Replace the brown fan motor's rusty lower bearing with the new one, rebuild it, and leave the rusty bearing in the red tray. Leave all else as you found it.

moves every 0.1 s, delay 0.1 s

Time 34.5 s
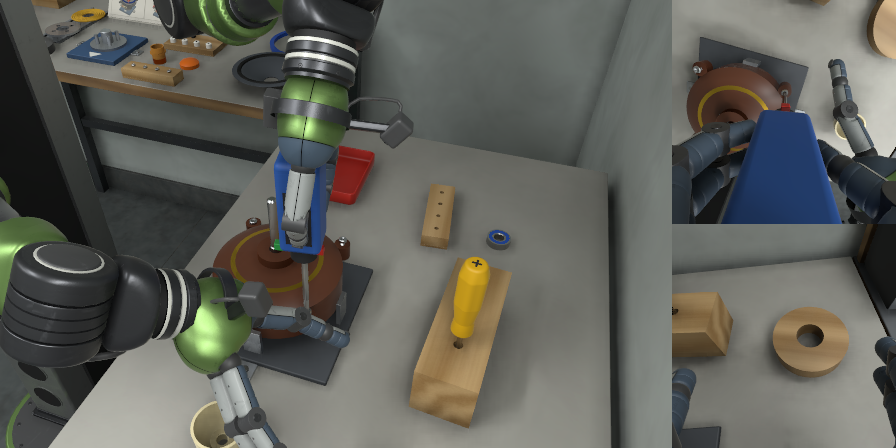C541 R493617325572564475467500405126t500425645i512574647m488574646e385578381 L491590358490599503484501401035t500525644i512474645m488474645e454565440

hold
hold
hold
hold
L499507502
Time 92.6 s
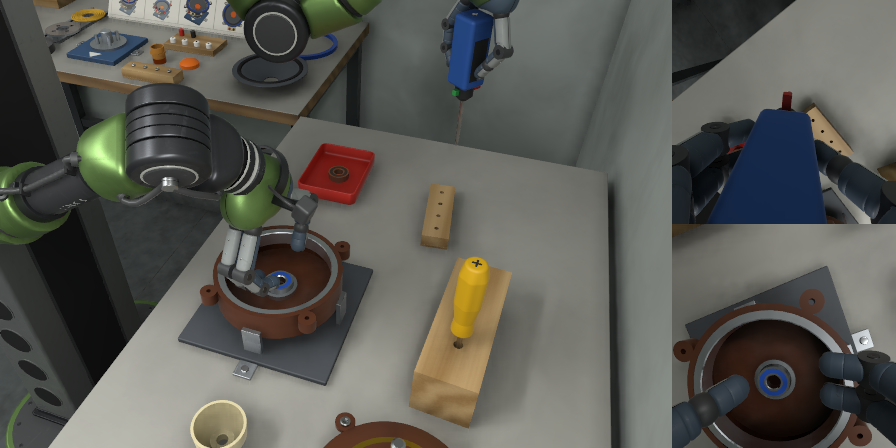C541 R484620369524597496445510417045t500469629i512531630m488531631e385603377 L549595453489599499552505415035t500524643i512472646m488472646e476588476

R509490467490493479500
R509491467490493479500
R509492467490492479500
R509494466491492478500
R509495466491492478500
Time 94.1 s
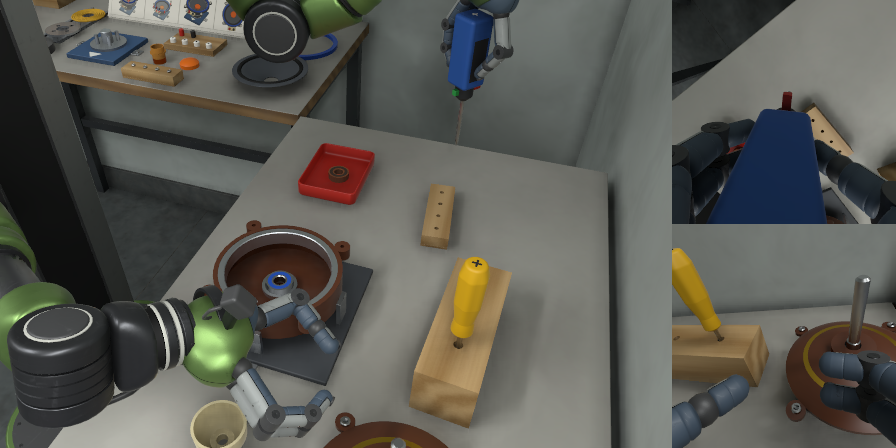C541 R499615328593536489485507401045t500469629i512531630m488531631e386602381 L549595453489599499552505415035t500524643i512472646m488472646e476588476

R508503472492494482500
R506502478494496486500
R503500487496498491500
hold
hold
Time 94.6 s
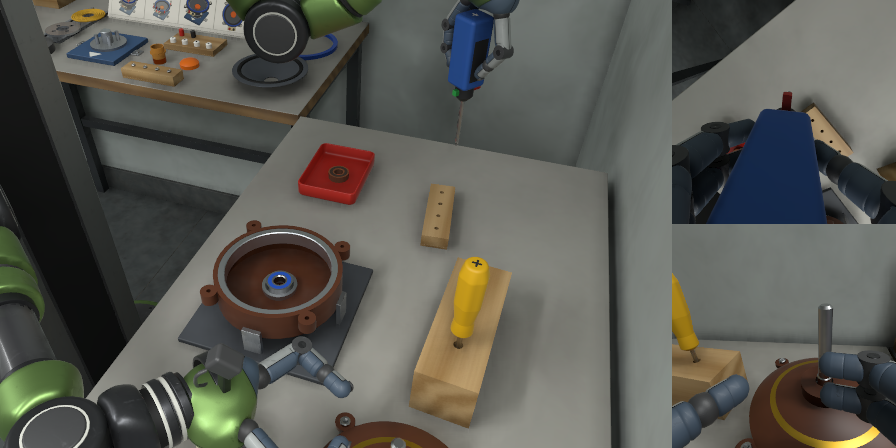C541 R503616318599514493493500400045t500469629i512531630m488531631e393603373 L549595453489599499552505415035t500524643i512472646m488472646e476588476

hold
hold
R500500500t500502507i500490506m500491506
Rt500512510i500501507m500502507
Rt500513510i500506507m500505507
Rt500519504i500513506m500512506
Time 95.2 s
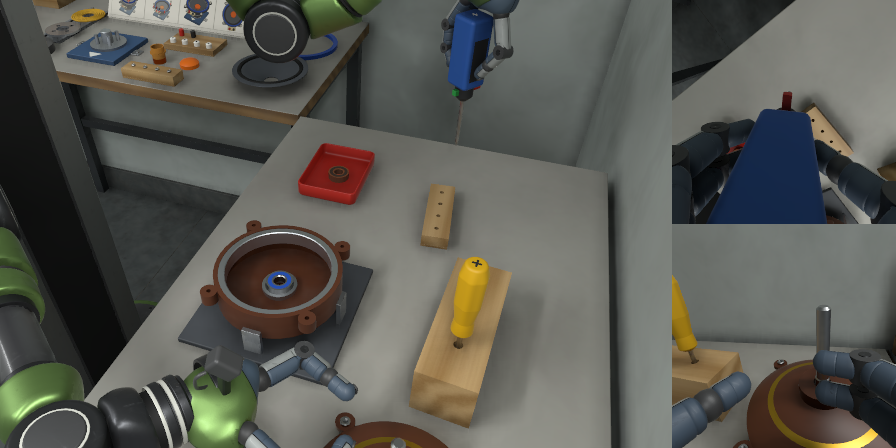C541 R503616318599514493493500400042t500469633i512528634m488528634e393603372 L549595453489599499552505415035t500524643i512472646m488472646e476588476

Rt500525496i500512505m500512505
Rt500527492i500511505m500511505
Rt500527489i500511504m500511504
Rt500522489i500511503m500511503
Ri500511502m500511502
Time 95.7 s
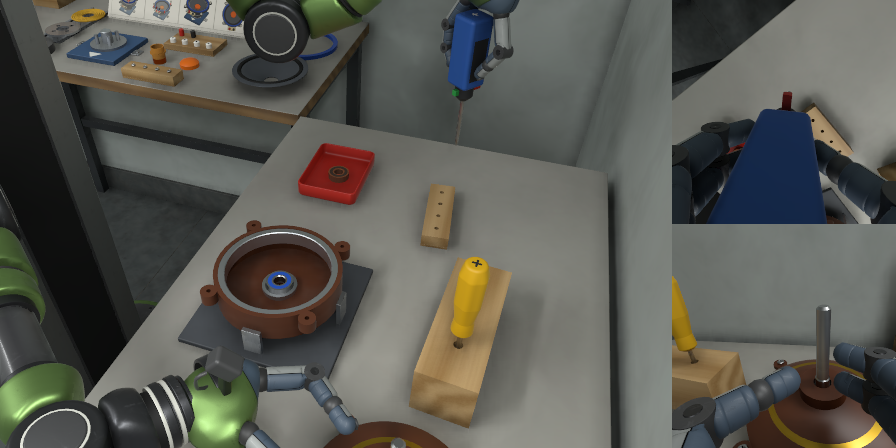C541 R503616318599514493493500400022t500506633i512545644m488545644e394603372 L549595453489599499552505415035t500524643i512472646m488472646e476588476

Ri500511502m500511502
Ri500511501m500511501
Ri500510501m500510501
Ri500507500
hold
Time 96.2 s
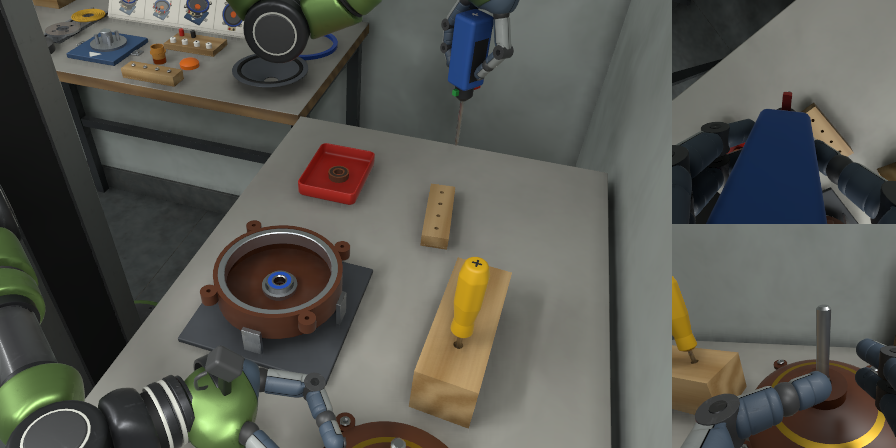C541 R503616318599514493493500400025t500520625i512562647m488562647e394603372 L549595453489599499552505415035t500524643i512472646m488472646e476588476

R503500500m500501500
R511501500
R521502499
R528503498
R530504498
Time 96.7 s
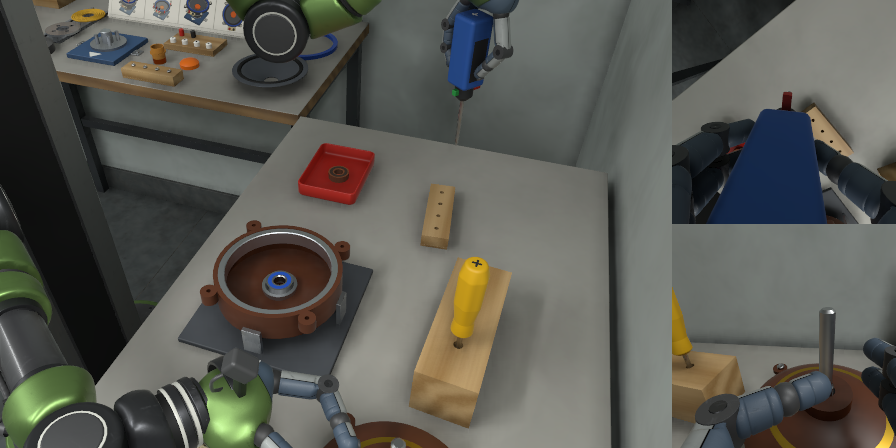C541 R507617318599514493493500400029t500520625i512565646m488565647e395602371 L549595453489599499552505415035t500524643i512472646m488472646e476588476

R527504498
R520503499
R511501500
hold
hold
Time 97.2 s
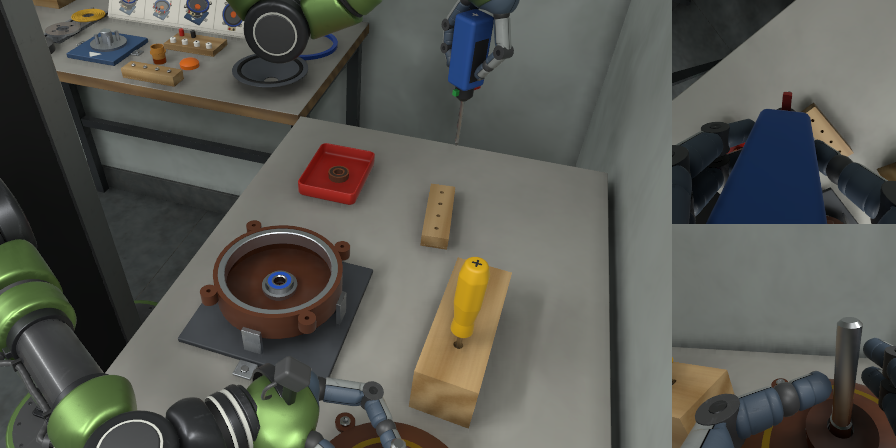C541 R516618317599514493493500400029t500520625i512565646m488565647e400602366 L549595453489599499552505415035t500524643i512472646m488472646e476588476

hold
Rt500506493i500490500m500490500
Rt500507490i500475502m500476502
Ri500466502m500466502
R499499500t500498503i500467499m500467499
Rt500503497i500468495m500468495
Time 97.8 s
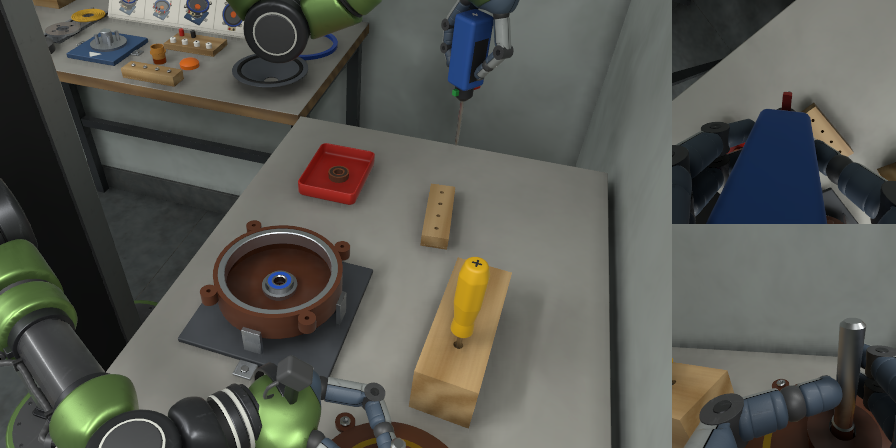C541 R517618317599514493493500400003t500525618i512545648m488545649e401602366 L549595453489599499552505415035t500524643i512472646m488472646e476588476

Rt500505494i500469492m500469492
Rt500509489i500470490m500469491
Rt500512485i500470489m500470490
Rt500516481i500470489m500470489
Rt500518477i500471488m500470489
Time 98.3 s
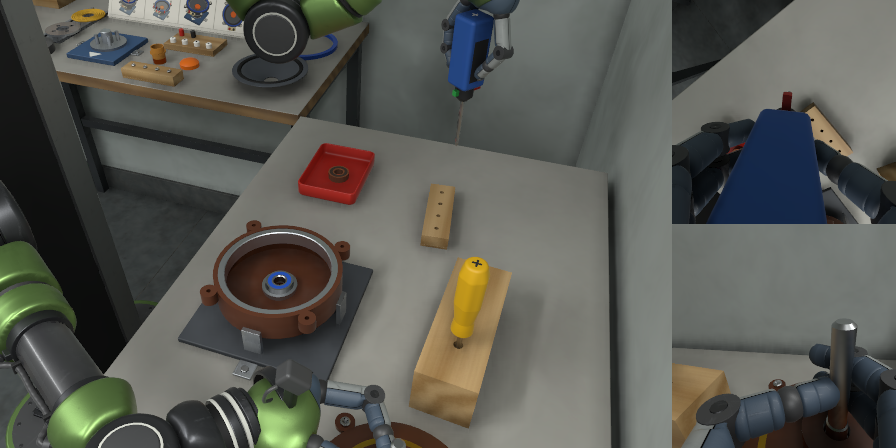C541 R517618316599514493493500400000t500523619i512526645m488528646e401602365 L549595453489599499552505415035t500524643i512472646m488472646e476588475

Rm500470489
hold
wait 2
R498498504
R499497504
R499495504
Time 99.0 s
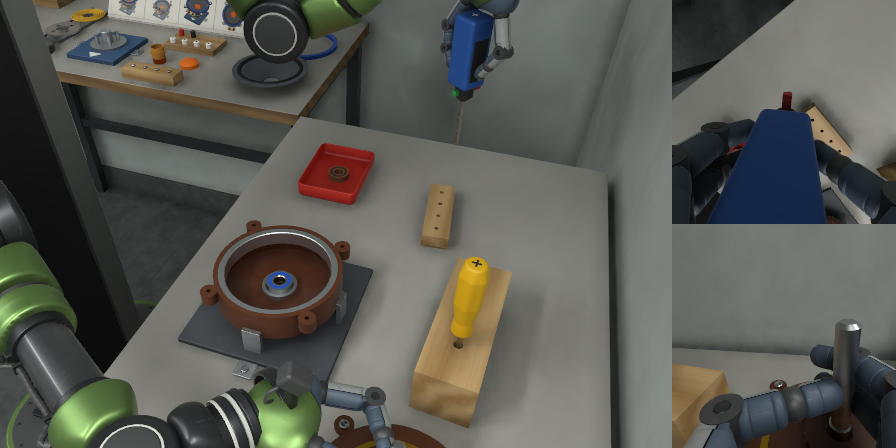C541 R517618316599514493493500400000t500524618i512527643m488529645e401602365 L549595453489599499552505415035t500524643i512472646m488472646e476588476

R499494504500500500500
R498492504
R498490503
R499489503
R499488503499500500500
R499487502
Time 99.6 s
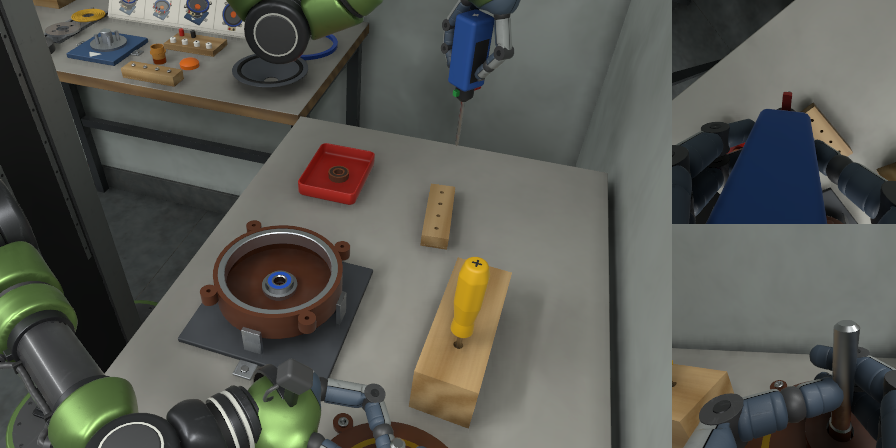C541 R517618317599515494493502400000t500524618i512527643m488529645e401602365 L549595453489599499552505415035t500524643i512472646m488472646e476588476

hold
hold
R498489500497500501500
hold
R498491501496500502500
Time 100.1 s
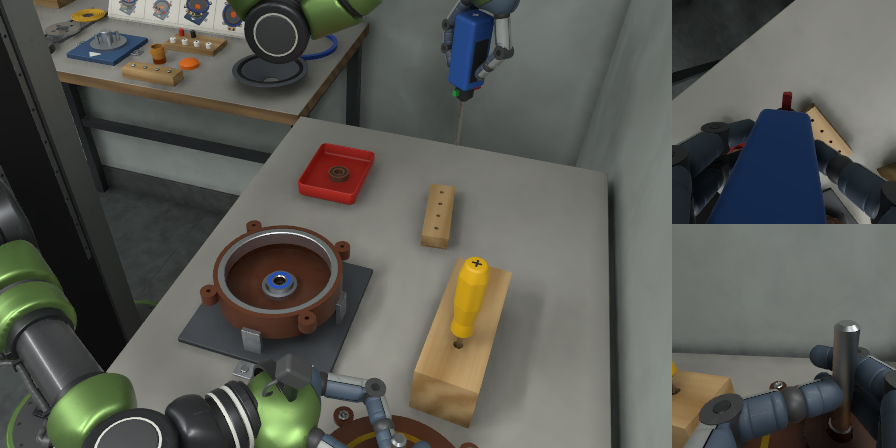C541 R517616317599514494493503400000t500524618i512527643m488529644e400602366 L549595453489599499552505415035t500524643i512472646m488472646e476588476

hold
hold
hold
R498485502
R498474504496500501500
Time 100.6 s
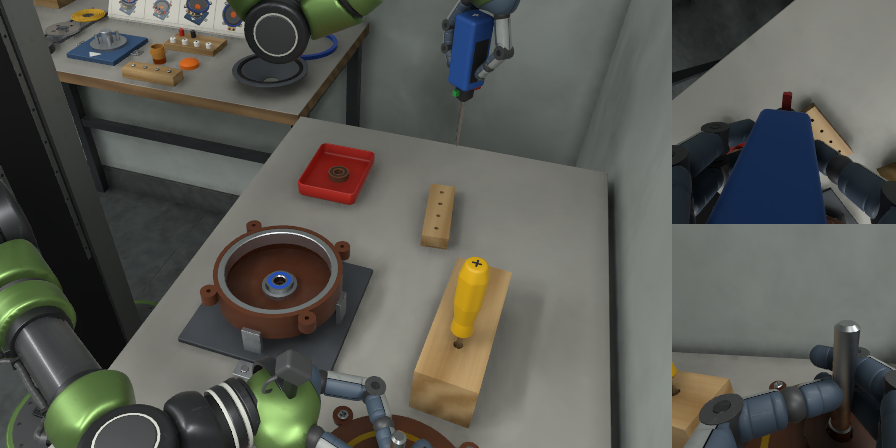C541 R517615317599514493493502400000t500524618i512527643m488529644e400602366 L549595453489599499552505415035t500524643i512472646m488472646e476588476

R497461512
R495455521
R494451528
R493450532
R493449532
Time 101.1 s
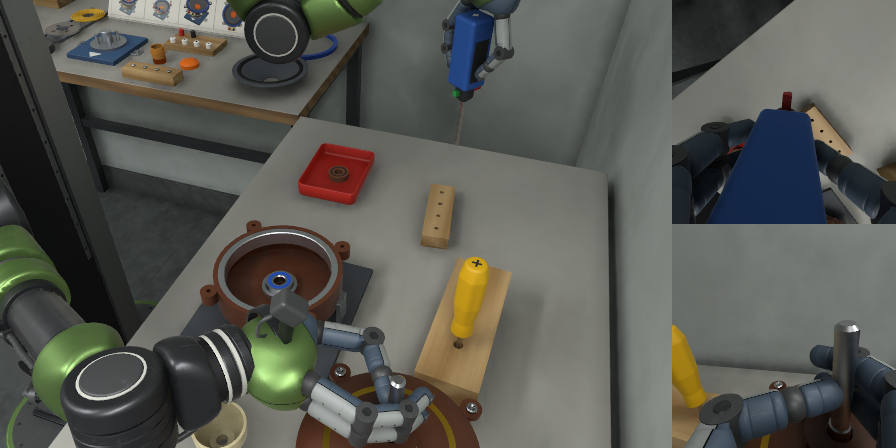C541 R516602323599515493493501400000t500524618i512527643m488529644e398602369 L549595453489599499552505415035t500524643i512472646m488472646e476588476

R493449533
R493449533
R493449533
R492449533
R492450534
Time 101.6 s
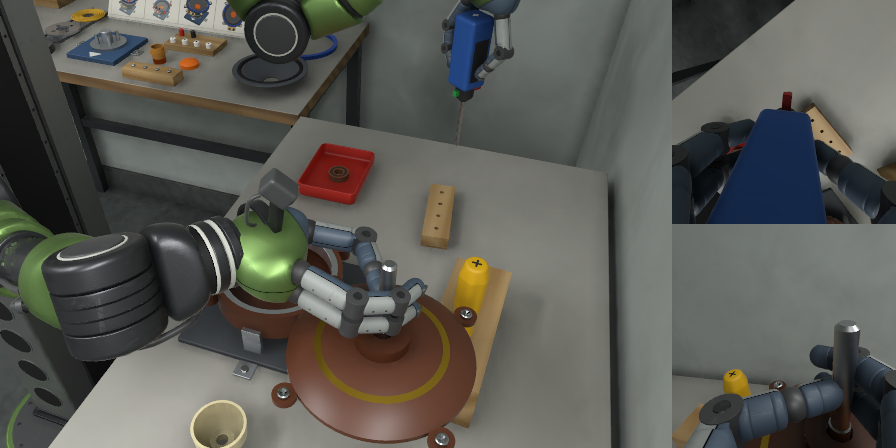C541 R514583336599515493493501400000t500524618i512527643m488529644e393603374 L549595453489599499552505415035t500524643i512472646m488472646e476588476

R490453537
R487458540
R483467544
R480476547
R476490548
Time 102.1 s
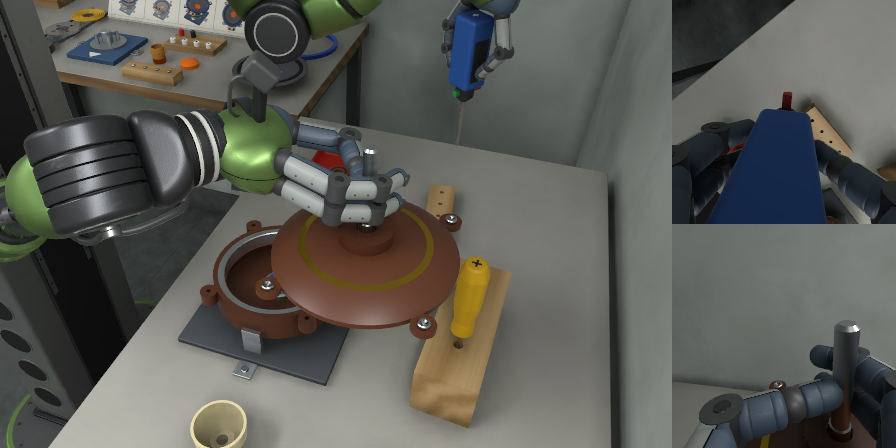C541 R510569351599515493493501400000t500524618i512527643m488529644e390603377 L549595453489599499552505415035t500524643i512472646m488472646e476588476

R474502546
R473515542
R473523538
R474530534
R475534531497500501500
